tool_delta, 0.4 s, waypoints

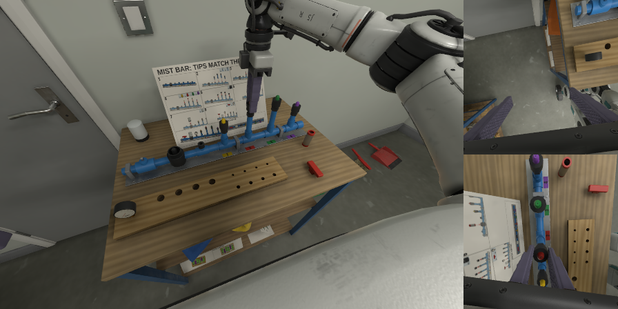R 66 283 467, 0 100 0, 17 0 -99, 30. L -444 278 38, 0 100 0, 95 0 31, 128. Base. Head -18 49. Camera 468, 0 75 66, 100 0 0

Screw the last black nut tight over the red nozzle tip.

R500500500501500581470 L500500500 B500500501
